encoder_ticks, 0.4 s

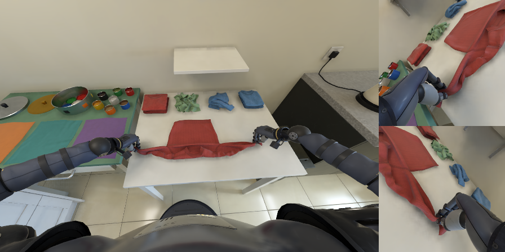R joints 1 71 -24 99 75 -35 -15, 459 -403 41, 0 0 -100, 90 44 0, 0, tips 13 39 125, 22 50 126, 2 51 126, -13 47 122, -28 48 109. L joints 41 68 -76 114 37 -37 38, 456 257 42, 0 0 -100, -90 44 0, 1, tips 13 -37 125, 22 -52 126, 4 -54 127, -13 -48 122, -28 -49 109. Torso joints 740. Base. Camera 124 -5 663, 60 -4 -80, -7 -100 0
2055,2853,1771,3178,2905,1650,1881,0,13,39,125,22,50,126,2,51,126,-13,47,122,-28,48,109,2517,2817,1187,3342,2465,1630,2479,1,13,-37,125,22,-52,126,4,-54,127,-13,-48,122,-28,-49,109,740,0,0,2048

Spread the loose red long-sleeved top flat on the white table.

2051,2828,1761,3180,2842,1657,1933,0,21,79,103,18,27,115,5,40,120,-13,47,122,-28,49,109,2482,2798,1194,3343,2401,1618,2533,0,20,-79,103,18,-27,114,4,-41,120,-12,-48,122,-28,-50,109,740,0,0,2048
